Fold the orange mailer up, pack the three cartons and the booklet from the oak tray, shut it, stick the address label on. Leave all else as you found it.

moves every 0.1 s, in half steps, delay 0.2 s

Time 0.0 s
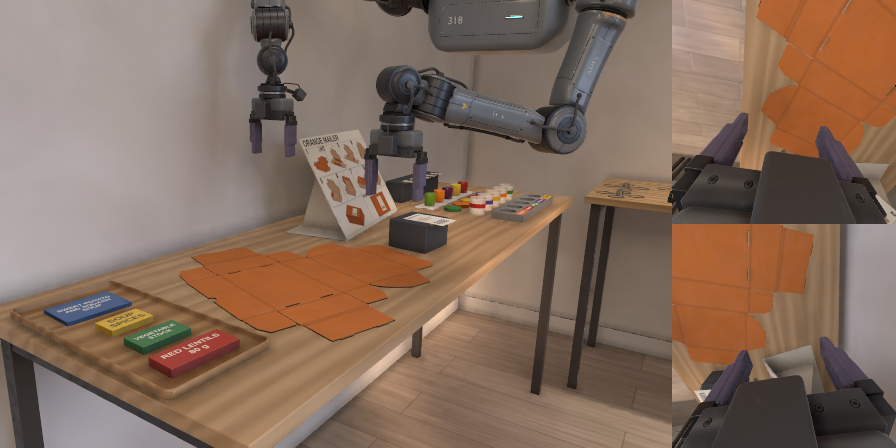C515 R464545580500600500417500556094e461419629 L530557516500600500417500556094e616524535

hold
B504503495
B513511481
B524520464
B535528449
B542533440
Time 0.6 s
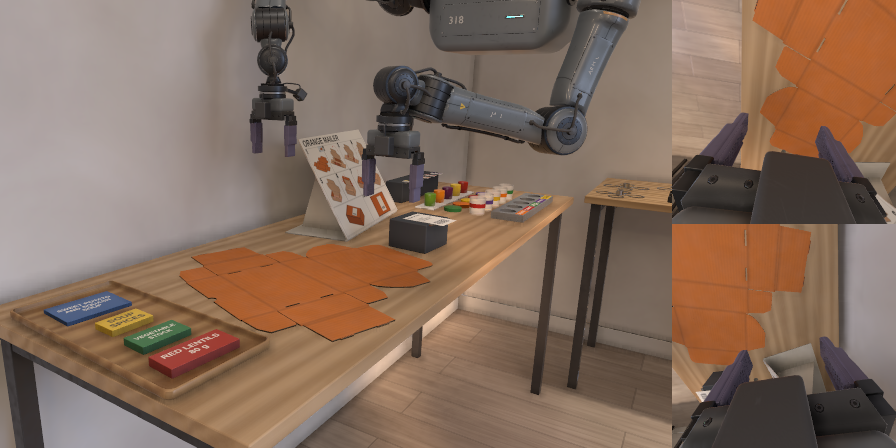C515 R465545581500600500422500562094e464419630 L526558512500600500422500563094e614524527

B543535437
B540533441
B534527450
B524519465
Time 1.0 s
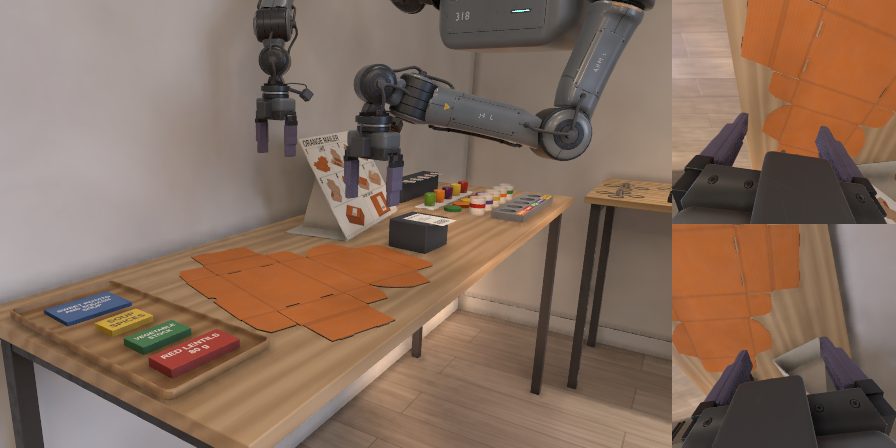C515 R466545582500600500433500574094e475419630 L516557503500600500433500574094e604524501

B512509483
hold
hold
hold
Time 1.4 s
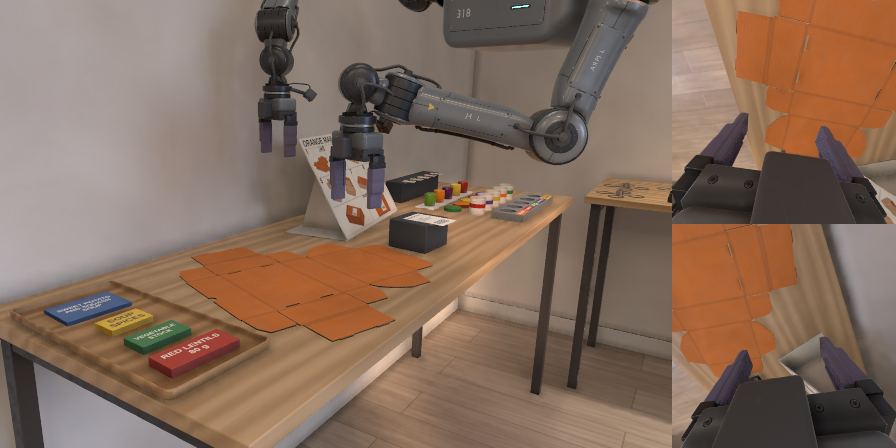C515 R467545582500600500438500579094e479419630 L511557500500600500438500579094e598524493

hold
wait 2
R500498500 L500498500
R500488500e500488500 L500488500e500488500
R500472500e500472500 L500472500e500470500
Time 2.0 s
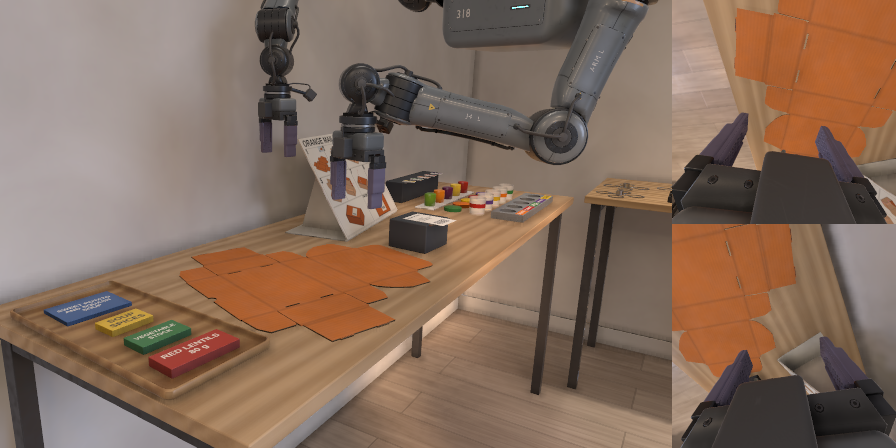C515 R467545582500600500438500579094e479419630 L511557501500600500438500579094e598524493

R500458500e500458500 L498458501e500458500
R500450500e502452503 L500450500e497456500
R500450500e502454503 L500450500e497458500
R500454500e501458502 L500454500e497458500
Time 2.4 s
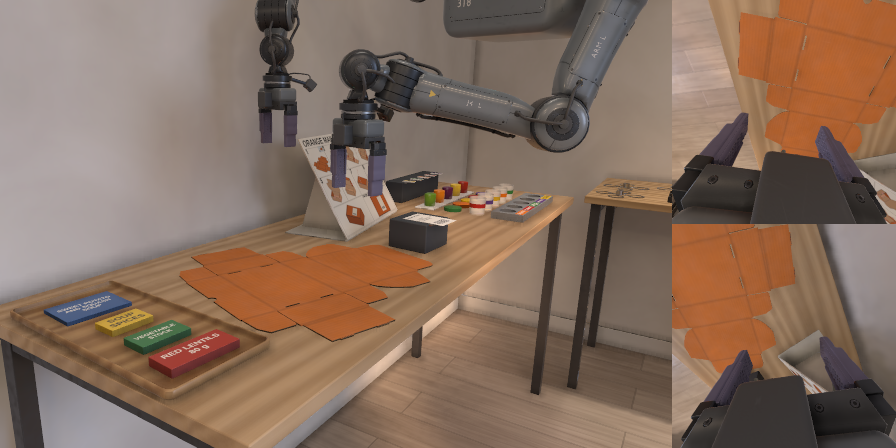C515 R467534582500600500438500579094e479410630 L511547501500600500438500579094e598516493

R500458500e500458500 L500458500e500458500
R500464500e498460497 L500464500e501458502
R500476500e494468495 L500476500e504462502
L500490500
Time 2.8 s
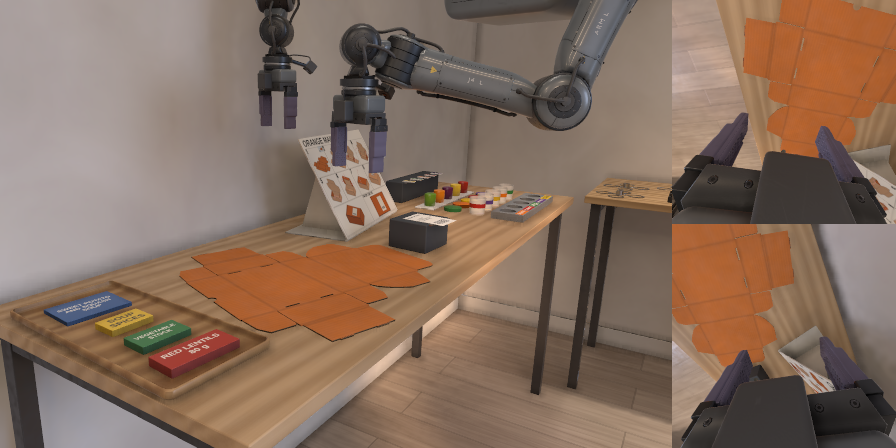C515 R467526582500600500438500579094e479401630 L511539501500600500438500579094e598507493

hold
hold
hold
hold
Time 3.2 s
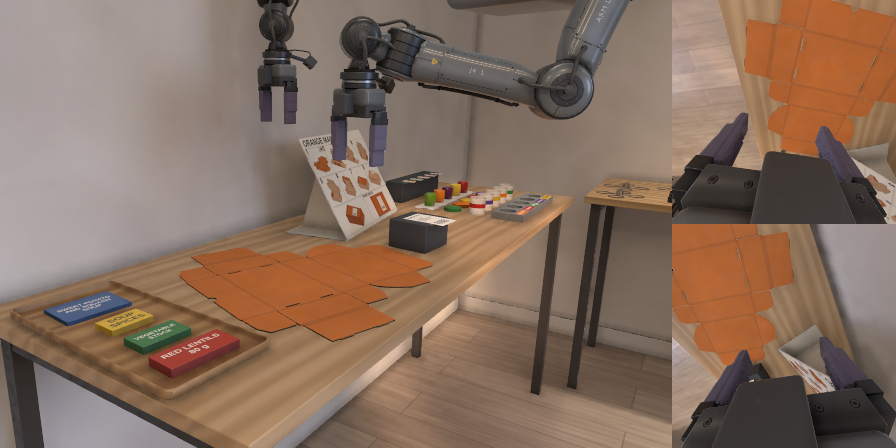C515 R467525582500600500438500579094e478399630 L511538501500600500438500579094e598504493

hold
R497500500
R496502498497502502500
R494504495495504503500
R491506494492506503500
R487508492491506504500e510522527
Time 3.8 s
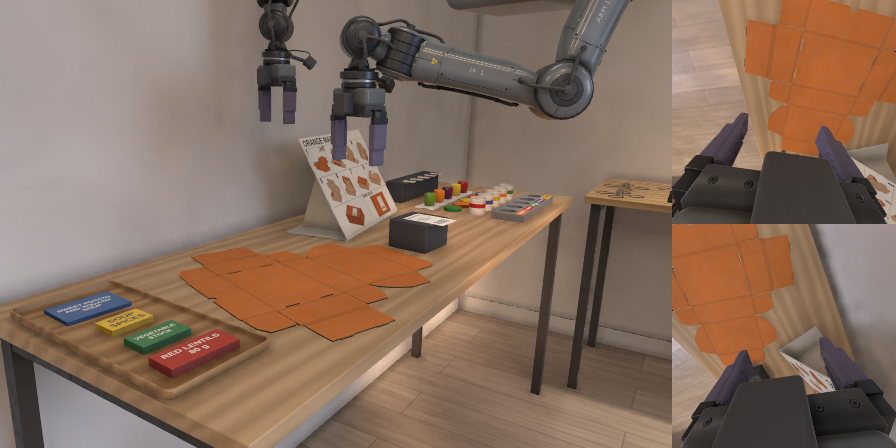C515 R466526582499600498439501580094e479400631 L511538501500600500438500579094e598504493

R484510492490508507500e511528534
R480512489487510509500e514532537
R476514487484512509500e515536536
R475516489483516510500e520542542
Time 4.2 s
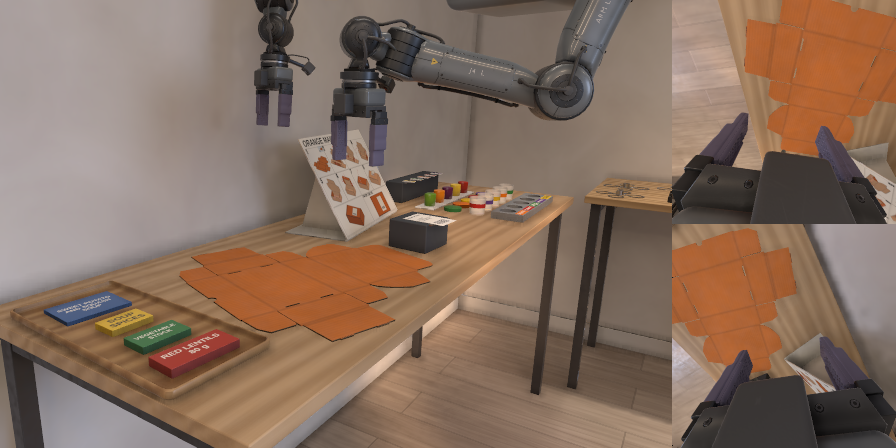C515 R462528579493599489445505583094e481406638 L511538501500600500438500579094e598504493

R473516490484518512500e524550544
R470516489482520513500e528554544
R470520492482522513500e532562546
R469520495483524514500e536568543
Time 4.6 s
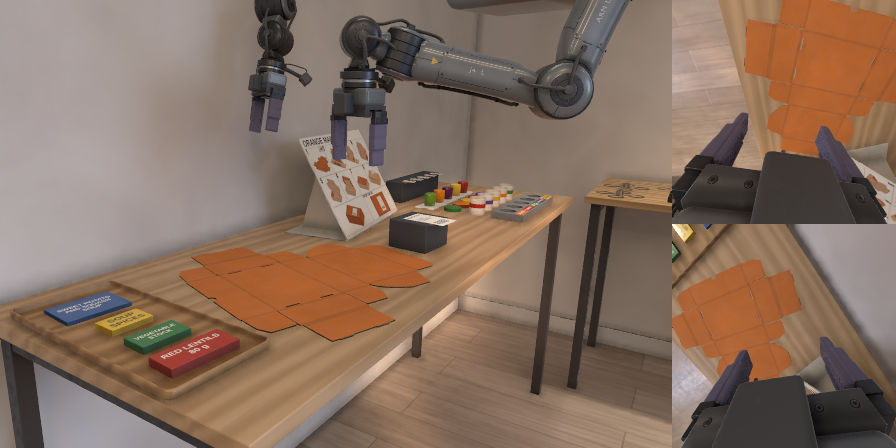C515 R456532577483596479455512589094e486416647 L511538501500600500438500579094e598505493

R469522498483526514500e541570540
R470526499484528512500e545580536
R473530504484530512500e549580531
R476532507486534512500e553582526
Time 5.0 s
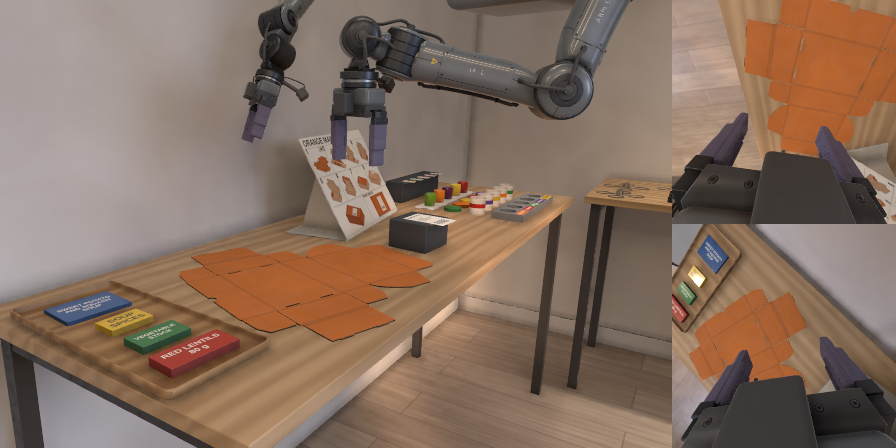C515 R450537577470591472472520594094e495432655 L511538501500600500438500579094e598504493

R481536511488536511500e557588518
R486540512489536508500e562590512
R498544514489536505500e565586505
R504546512492538503500e565588495
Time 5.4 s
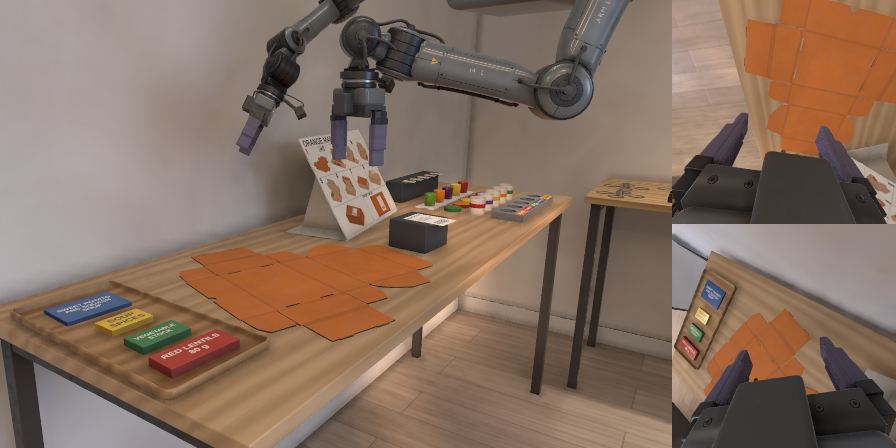C515 R445545579456585473495528596094e507451660 L511538501500600500438500579094e598505493

R513552511493540500500e568590486
R521556509493538497500e571586479
R532558507495538493500e570582470
R539558499497536492500e569578463
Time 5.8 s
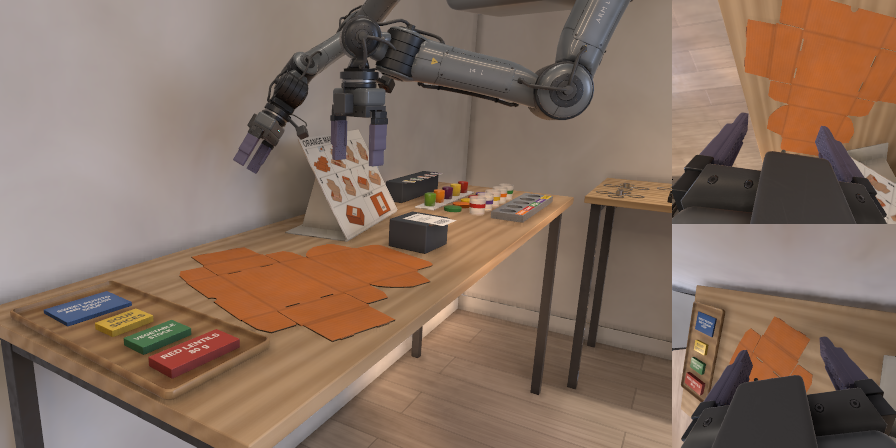C515 R448556581449584482523533591094e522470657 L511538501500600500438500579094e598505493

R549560493497536490500e569572456
R557560487497534485500e566568451
R561558479497532482500e564562445
R566554473499528481500e562554442
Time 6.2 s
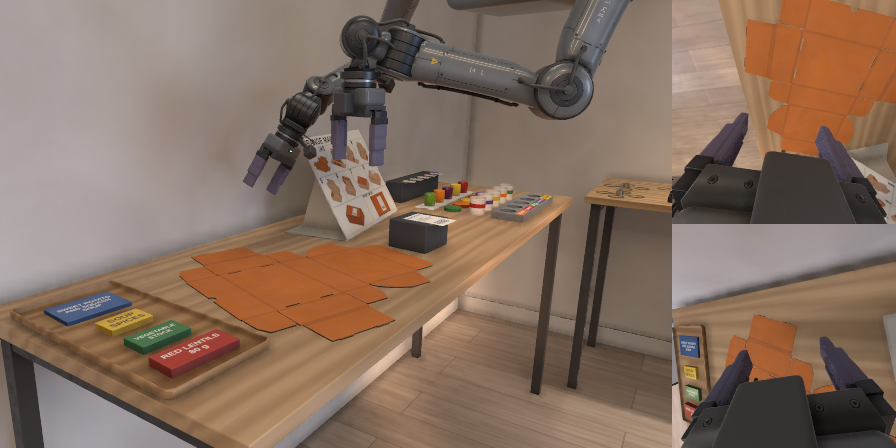C515 R458569580453588494550532581094e537487648 L511538501500600500438500579094e598505493

R573550465499526481500e558546440
R574544460498524480500e555542439
R575540457497522478500e552536439
R572532454497520478500e548530439
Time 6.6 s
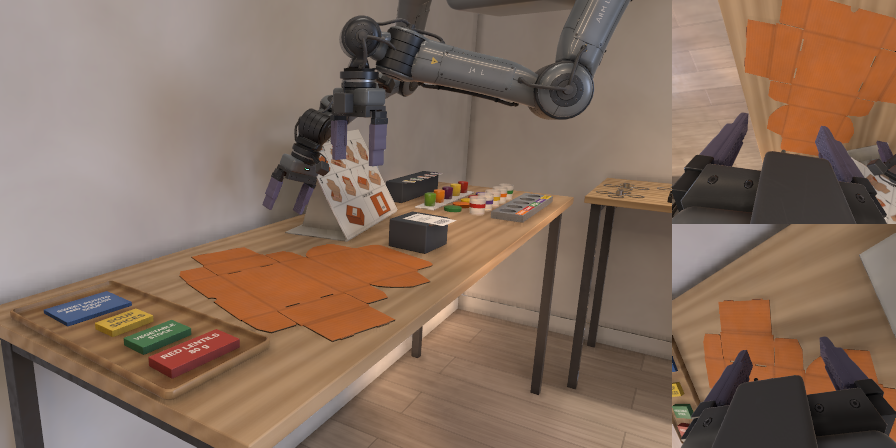C515 R476581572469595501571523566094e551497634 L511538501500600500438500579094e598504493

R571526452498518480500e542524441
R569522451498514480500e538520443
R564518452498512480500e533516447
R556512455497510482500e530512452
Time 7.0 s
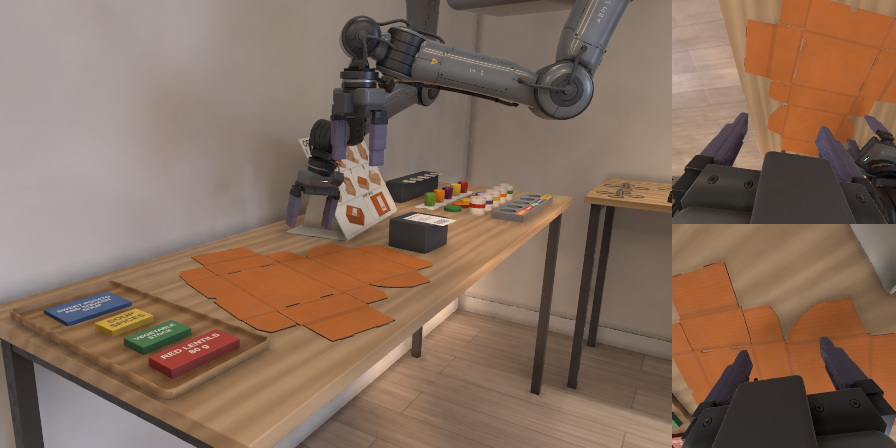C515 R490587562483598502581513557094e560503621 L511538501500600500438500579094e598504493

R550508460497508485500e526508457
R543506464498506487500e522506465
R537504469499506488500
R527502476499504491500
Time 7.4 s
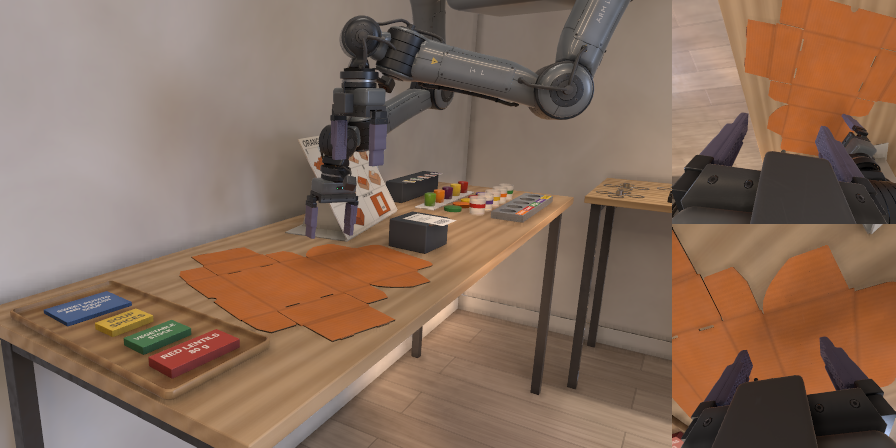C515 R501589553495600501586504552094e566505612 L511538501500600500438500579094e598504493

R517500483498502494500
R510500490
hold
hold
